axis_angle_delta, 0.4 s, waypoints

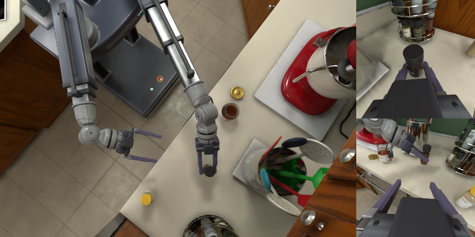R 566 -346 1020, 80 40 -45, 44 -90 0, 80. L 771 -293 992, 56 -61 -57, -74 -67 0, 41. Camera 650 -319 1887, -10 13 -99, 80 60 0

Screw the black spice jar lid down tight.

right position: 0.0 0.0 -4.2; rotation: 0.52 -0.80 -0.30 1.0
left position: 0.0 0.0 -4.3; rotation: -0.12 -0.65 -0.75 0.7; gripper: 3.2
